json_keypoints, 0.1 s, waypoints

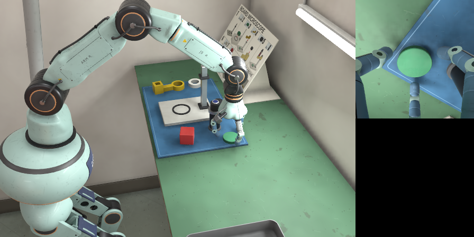R 554 -122 31, 0 0 -100, -13 99 0, 76, tips 0 -46 146, 40 23 147, -40 23 147. Base. Camera 160 -1113 852, 16 80 -58, 97 -22 -3
{"arm": {"points": [553.5, -122.7, 150.7, 559.7, -169.7, 30.5, 547.4, -74.6, 30.9], "thumb": [0.0, -45.7, 146.2], "index": [39.9, 23.0, 146.7], "middle": [-39.9, 23.0, 146.7]}, "base": [0.0, 0.0, 0.000]}

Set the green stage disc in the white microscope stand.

{"arm": {"points": [553.7, -122.8, 146.5, 560.1, -170.0, 26.4, 547.7, -74.8, 26.7], "thumb": [0.0, -46.5, 146.8], "index": [40.2, 22.9, 146.8], "middle": [-40.2, 22.9, 146.8]}, "base": [0.5, -0.2, 0.000]}
